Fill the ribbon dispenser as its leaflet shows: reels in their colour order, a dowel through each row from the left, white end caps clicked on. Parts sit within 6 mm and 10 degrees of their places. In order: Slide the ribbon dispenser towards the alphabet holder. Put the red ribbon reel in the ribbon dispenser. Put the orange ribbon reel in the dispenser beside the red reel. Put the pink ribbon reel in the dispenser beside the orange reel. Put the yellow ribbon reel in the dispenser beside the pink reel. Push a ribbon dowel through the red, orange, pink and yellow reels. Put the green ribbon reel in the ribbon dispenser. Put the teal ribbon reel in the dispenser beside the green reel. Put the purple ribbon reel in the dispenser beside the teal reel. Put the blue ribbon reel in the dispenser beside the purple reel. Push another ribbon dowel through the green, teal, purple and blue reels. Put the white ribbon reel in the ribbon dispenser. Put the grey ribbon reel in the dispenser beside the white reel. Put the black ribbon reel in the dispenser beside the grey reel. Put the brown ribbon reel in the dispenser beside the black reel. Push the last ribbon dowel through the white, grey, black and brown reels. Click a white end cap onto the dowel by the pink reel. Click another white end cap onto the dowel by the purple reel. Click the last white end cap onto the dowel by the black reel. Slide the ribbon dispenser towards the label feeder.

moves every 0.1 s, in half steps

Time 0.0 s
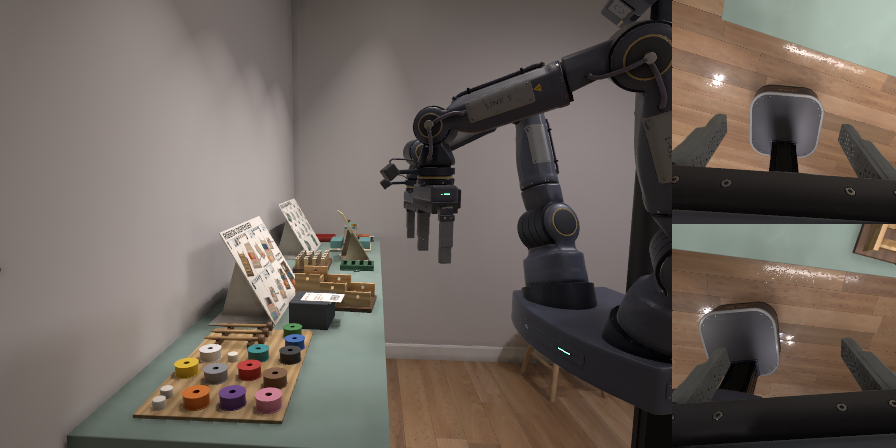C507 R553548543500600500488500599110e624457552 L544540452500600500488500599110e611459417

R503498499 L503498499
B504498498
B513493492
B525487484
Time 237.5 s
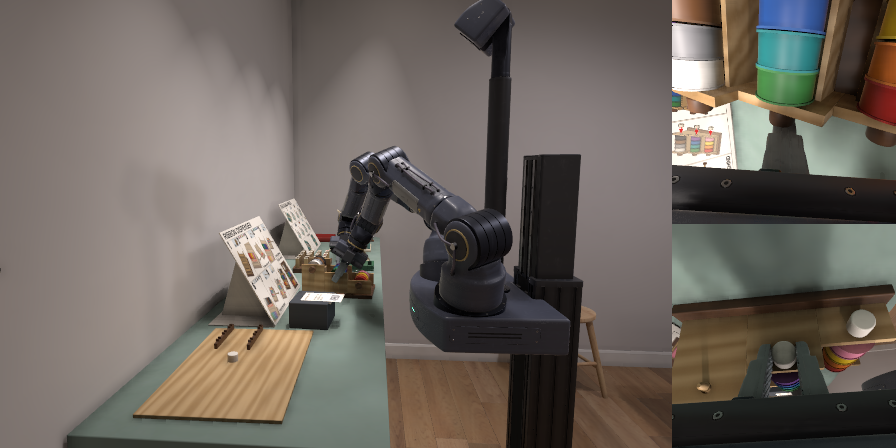C507 R505593654488573432599500483023e526500635 L498594615450586506585550486000e535499548

R497500481 L505498513
R499500488 L504498506
R501500494 L503498499
R502498501 L502498490
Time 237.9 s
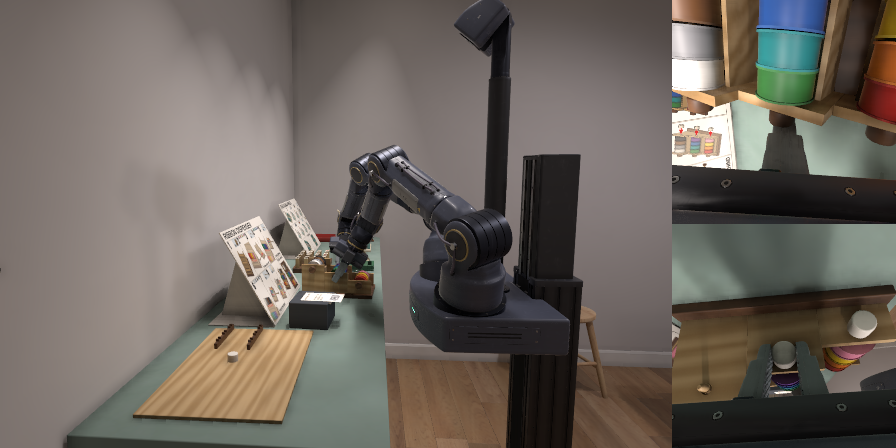C507 R505593654489571431599500484023e526501635 L498594615450586508585550486000e535498547

R504498506 L499498482
R504498511 L498498479
L500498485
hold
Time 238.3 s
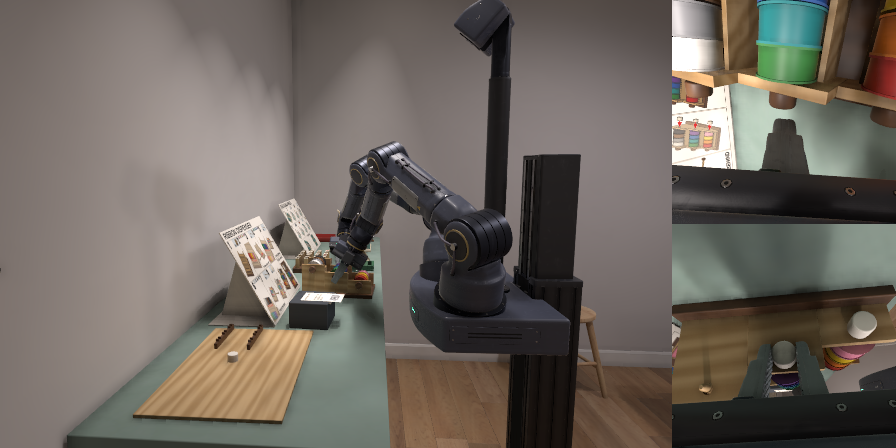C507 R505593655489570430599500484023e526502636 L498594612450586508585550486000e534496545

hold
hold
R501498498500500500500
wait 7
R501498498500500500511
hold
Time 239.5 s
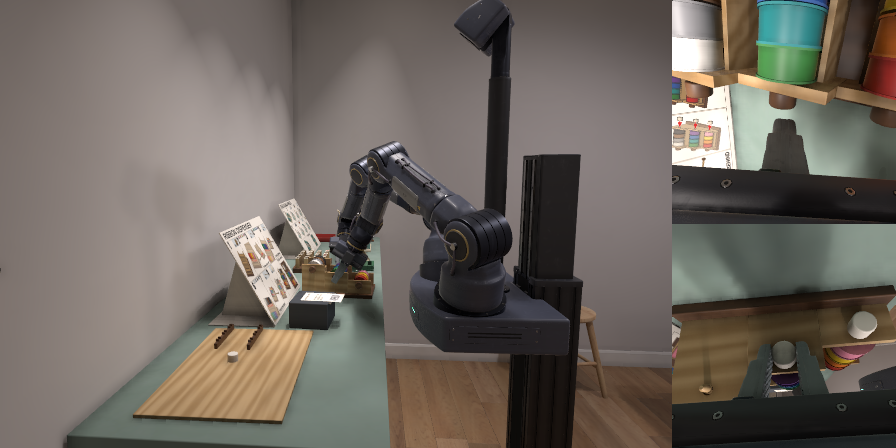C507 R505593655489570430599500484023e526502636 L498594612450586508585550486000e534496545

hold
hold
hold
hold
hold
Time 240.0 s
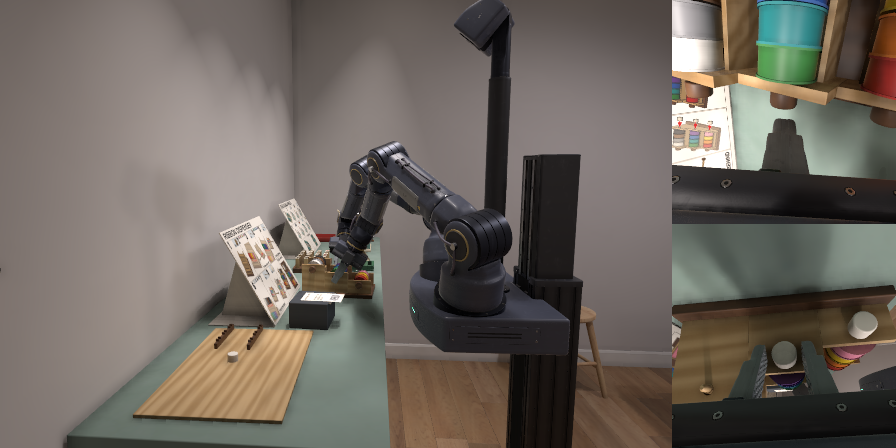C507 R505593655489570430599500484034e526502637 L498594612450586508585550486000e534496545

Re513492510
R503498497502502501500e527486518
Re535484524
Re531490525
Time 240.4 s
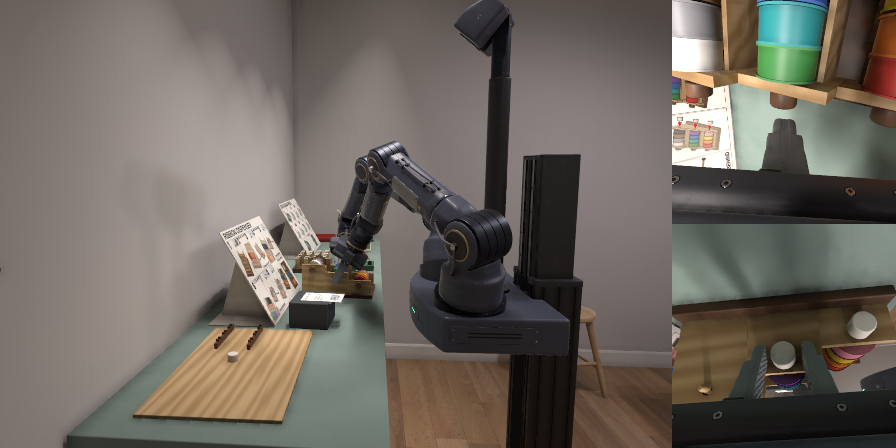C507 R505593655488571430599500483034e531500639 L498594612450586508585550486000e534496545

R500494504e529496524 L502496495
R504482519e527500523 L505492478501498498500
R510464531e522496514 L510484458500494496500
R515432526 L520470435498486495500
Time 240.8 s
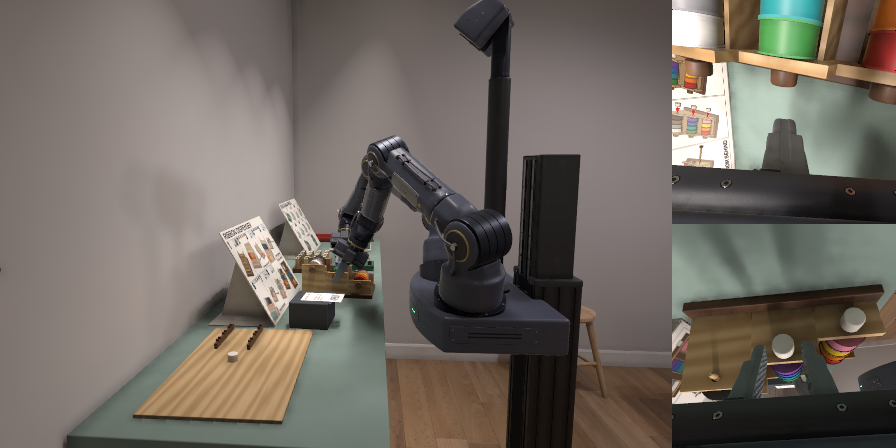C507 R506588659488571430599500483034e537498643 L499592606452587506587549488000e534492542

R512416503504496500500 L533462416499478493500
R496420455513488499500 L543452399500472489500
R480444412522480499500 L547448389499468487500
R469470392527476499500 L549448390499468487500
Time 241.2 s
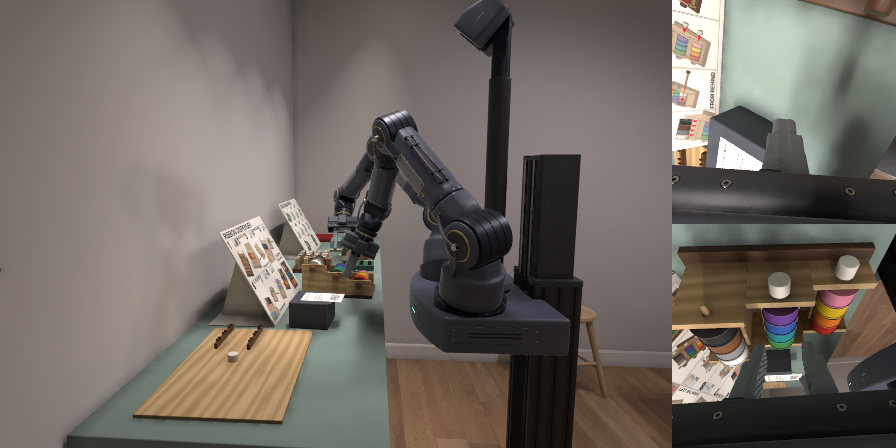C507 R504574648495579439600501494034e540482633 L508582584458591497591542507000e536478530

R465488391529476500500 L550448393501468487500
R464496390530474500500 L550448391502468486500
R463498387530474502500 L551446389502466486500
R463498387529476504500 L550448391503466488500
